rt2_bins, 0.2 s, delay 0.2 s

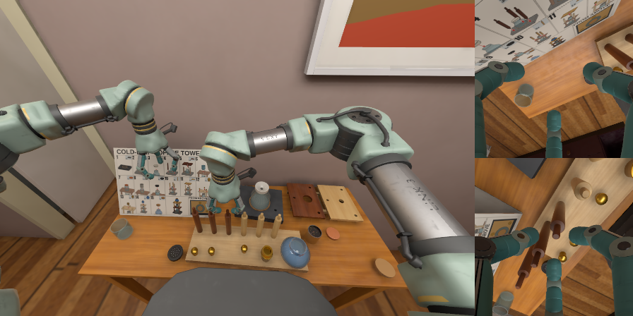R 416 53 205, 10 0 -100, -100 -1 -10, 37, tips 0 -27 146, 23 13 146, -23 13 147. L 518 290 269, 0 0 -100, 1 -100 0, 69, tips 0 42 146, 37 -22 146, -37 -21 147. Base. Camera 113 6 645, 78 3 -62, 4 -100 0

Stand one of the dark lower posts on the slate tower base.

0 128 128 109 128 128 128 188 128 128 128 128 128 128 128 128 128 128 128 128 128 128 128 130 128 128 128 128 128 128 128 128 128 128 128 128
